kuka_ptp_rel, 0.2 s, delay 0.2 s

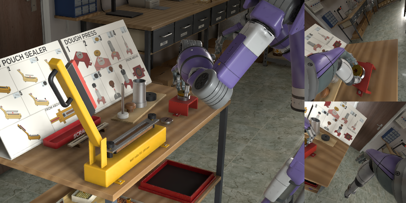R joints 17 16 -3 142 12 -103 15, 372 -196 174, 0 0 -100, 100 0 0, 96, tips 15 -12 123, 21 106 124, 4 106 125, -13 107 122. L joints 38 35 -43 114 35 -65 11, 423 70 77, 0 -2 -100, -77 64 -1, 38, tips 14 -21 124, 23 -73 125, 5 -74 125, -10 -43 56. Torso joints 497. Base. Camera -506 1616 737, 53 -77 -36, -82 -57 1

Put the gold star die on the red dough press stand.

R: PTP_REL {A1 0.05, A2 0.00, A3 0.00, A4 -0.02, A5 0.01, A6 -0.02, A7 0.00}
L: PTP_REL {A1 -0.01, A2 -0.05, A3 -0.04, A4 -0.22, A5 -0.02, A6 0.18, A7 -0.10}
L: GRIP(22.8)
L: SET_thumb({thumb_x -2.1, thumb_y 15.9, thumb_z 8.0})
L: SET_index({index_x 1.0, index_y -9.0, index_z 4.0})
L: SET_middle({middle_x 0.2, middle_y -8.0, middle_z 4.0})
